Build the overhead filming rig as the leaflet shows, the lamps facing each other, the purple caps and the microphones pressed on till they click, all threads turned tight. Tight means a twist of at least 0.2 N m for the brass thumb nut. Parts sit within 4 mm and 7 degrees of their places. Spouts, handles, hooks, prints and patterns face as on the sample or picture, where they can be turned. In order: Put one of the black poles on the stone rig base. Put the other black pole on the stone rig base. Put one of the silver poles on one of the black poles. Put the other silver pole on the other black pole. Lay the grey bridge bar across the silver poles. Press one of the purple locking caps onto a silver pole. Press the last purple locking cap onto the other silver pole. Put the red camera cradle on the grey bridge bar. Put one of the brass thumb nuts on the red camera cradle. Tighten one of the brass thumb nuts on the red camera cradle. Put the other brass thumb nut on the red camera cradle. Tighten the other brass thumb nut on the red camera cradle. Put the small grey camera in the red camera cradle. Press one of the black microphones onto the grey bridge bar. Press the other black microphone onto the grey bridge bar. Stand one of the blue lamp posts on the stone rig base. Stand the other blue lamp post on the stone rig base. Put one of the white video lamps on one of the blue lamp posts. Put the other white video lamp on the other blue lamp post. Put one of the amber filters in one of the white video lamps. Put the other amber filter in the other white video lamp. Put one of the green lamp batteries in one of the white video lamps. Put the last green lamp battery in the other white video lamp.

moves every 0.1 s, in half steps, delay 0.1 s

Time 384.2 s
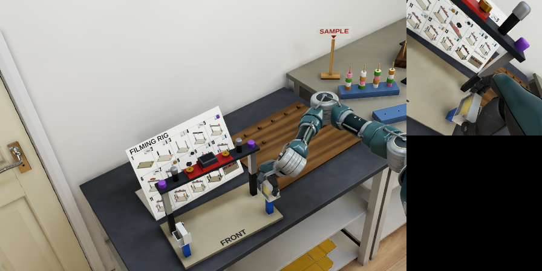C540 R522796522498600500454499589058t515511624i523584625m506584625r490543556l478542551e579751569

R504464501t500496500i500503500m500503500r500498506l500499503
R513464511i500499500m500499500r500499504l501497504
R523474527502502500500t501500500r500497504l501498505
R541482552m500499500r500498503l500500503
R556484573t500503500i500497500m500497500r500500505l500500504
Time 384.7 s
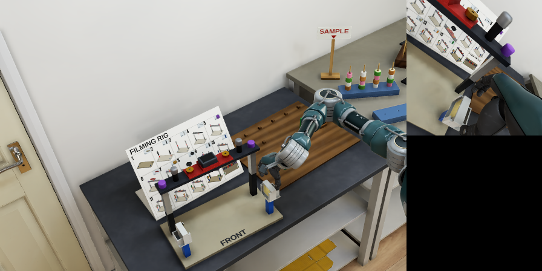C540 R525789526498600501455499589066t515506624i523587625m506587625r490540562l479539557e582749571

R568488587t500508500i500492500m500492500
R571492590t500512500i500488500m500488500
R569498591t500511500i500488500m500488500
R567502591t500510500i500488500m500488500
R565504591500502500500t500510500i500488500m500488500e644484507
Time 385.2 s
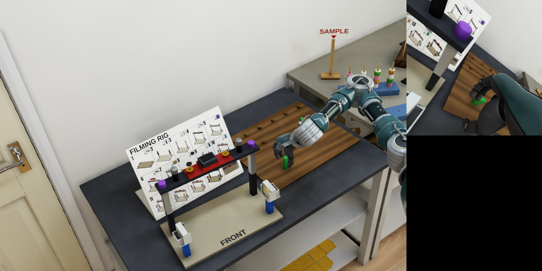C540 R541788549498600501455498589041t515518624i523574625m506574625r490540566l478539560e611744581

R563508594t500510500i500495500m500495500e641488495
R562512594t500505500i500495500m500495500e630490484
R562514594500500500500t500505499i500496499m500496499r500500499l501500499
R561516592t500501500i500498500m500498500r499500500
R562516594t500504499i500498499m500498499
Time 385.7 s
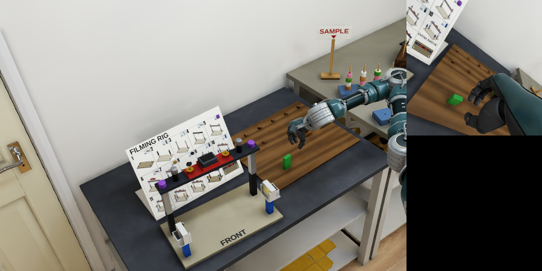C540 R556791573498600500455499589019t515529624i524563625m506563625r490540566l479539560e644740579

R560518595t501513496i499494498m500494497r500500498l500501498e588494465
R560518595t500502500i500499500m500499500r501500500l500501500e576502465
R558520595t500506498i500497499m500497499r500500499l500500499
R558520595500502500500t499494502i501504501m500504502r500500501l500500501
R557520593
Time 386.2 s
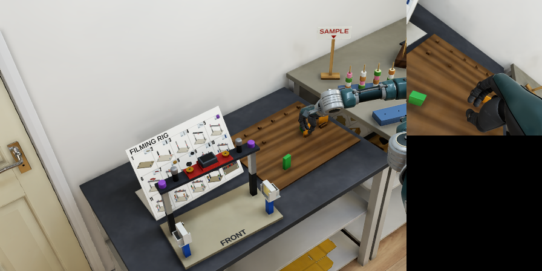C540 R571795597498600500455499589009t516536622i523560624m506560624r490540565l479539558e665739571

R555520594r500500501
R556520596i500501501e518506488
R554520596502502500500e511510493
R554520596e502514500
R551522595
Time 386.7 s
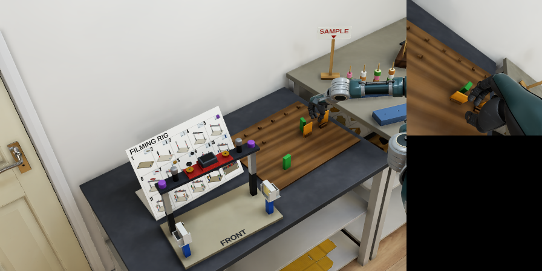C540 R585801622499600500456499590017t515531624i524563626m506563625r490540566l478539559e672739566

R550522597
R549522593502502500500
R542522581
R531522560500504500500
R516522533
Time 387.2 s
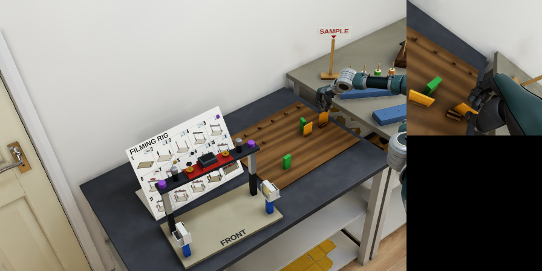C540 R598807645499600500457499590017t515531624i524563626m506563625r490540566l478539559e670741568

R505520513
R500512500502500500500
hold
hold
hold
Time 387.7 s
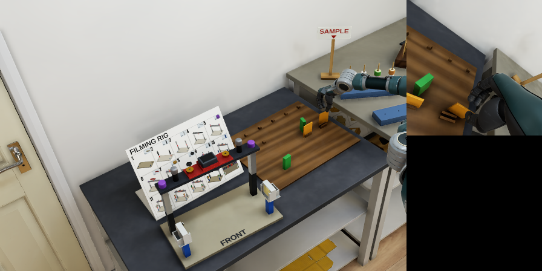C540 R599810648499600500458499591017t515531624i524563626m506563625r490540566l478539559e668743569

hold
hold
R497500497
R495500497
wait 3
R499512496i500499500
R499526496501500498500t500502500i500497500m500497500
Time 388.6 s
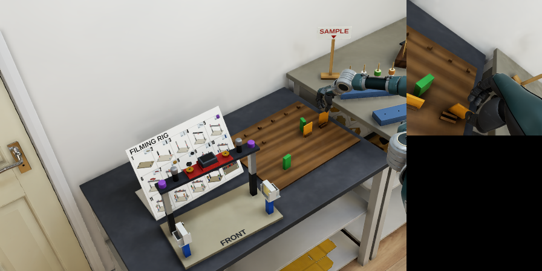C540 R599811648499600500458499591017t515531624i524563626m506563625r490540566l478539559e668743569

R499530496t500504500i500494500m500495500e492518508
R497524497t500504500i500494500m500495500
R499512496t500504500i500494500m500495500
Rt500504500i500494500m500495500
Rt500504500i500494500m500495500
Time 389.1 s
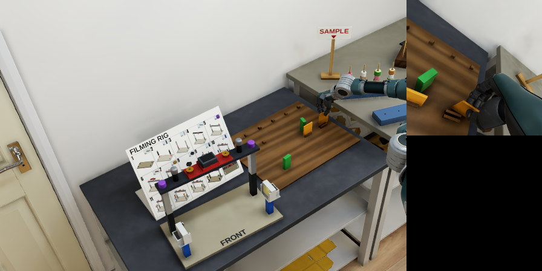C540 R599816648500600501458499591006t515535624i524556626m506557626r490540566l478539559e667746570

R500500498t500504500m500495499
Rt500501499m500499499
Rt501506498i499497498m500498498r500500499l500500499
Rt501510496i498495497m500497498r500500497l500500497
Rt501512496m500496498l501500497
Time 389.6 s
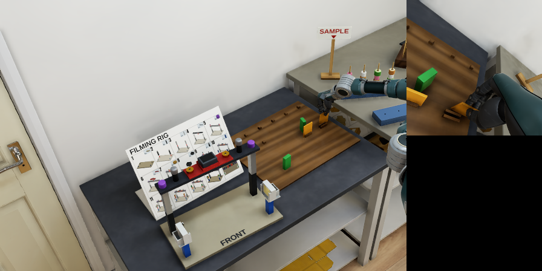C540 R599816648500600501458499591001t515537624i524552626m506554625r490540565l478539559e667746570

Ri498495498r500500497
R497488497m499495498r500500497l501501498
R497470497t502510497i499494498l501501498
R495458489500498500500r500500497l500500498
R491460478500494500500r500500497l500500498
